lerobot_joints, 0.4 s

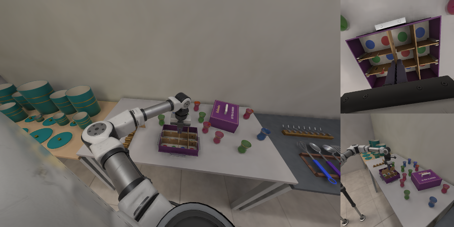R joints -80 93 91 108 88 89 -49, 670 212 94, 0 0 -100, 37 -93 0, 2. Torso joints 630. Base. Camera 244 41 630, 66 37 -65, 49 -87 0
{"j1.pos": -80.2, "j2.pos": 92.6, "j3.pos": 90.8, "j4.pos": 108.1, "j5.pos": 87.8, "j6.pos": 88.8, "j7.pos": -49.4, "grip.pos": 2, "t1.pos": 629.7, "forward.pos": 0.0, "left.pos": 0.0, "turn_left.pos": 0.0}

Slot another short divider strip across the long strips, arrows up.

{"j1.pos": -80.2, "j2.pos": 92.3, "j3.pos": 91.2, "j4.pos": 108.1, "j5.pos": 88.2, "j6.pos": 88.4, "j7.pos": -49.5, "grip.pos": 0, "t1.pos": 629.8, "forward.pos": -0.2, "left.pos": 0.0, "turn_left.pos": 0.0}
